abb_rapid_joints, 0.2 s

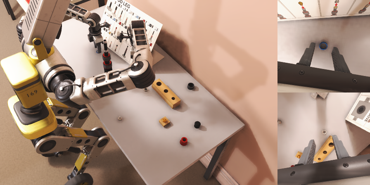R joints 117 35 -108 101 -69 84 -75, 431 -132 203, 0 0 -100, 69 72 0, 42. L joints 82 57 -97 113 -99 79 -131, 396 236 29, 0 1 -100, -14 -99 -1, 42. Torso joints 269. Base. Camera -117 -929 1186, 35 51 -78, 82 -57 0
T_ROB_R: MoveAbsJ [117.0,34.9,-108.0,101.2,-68.5,84.3,-74.6], vmax, fine, tool0;
T_ROB_R: g_MoveTo 42.3;
T_ROB_L: MoveAbsJ [82.3,56.9,-97.3,112.8,-99.4,79.4,-131.0], vmax, fine, tool0;
T_ROB_L: g_MoveTo 42.0;
Set_torso [269.1];
Set_base [0.0,0.0,0.0];

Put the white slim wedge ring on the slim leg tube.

T_ROB_R: MoveAbsJ [111.9,36.9,-111.7,100.5,-74.1,79.2,-79.5], vmax, fine, tool0;
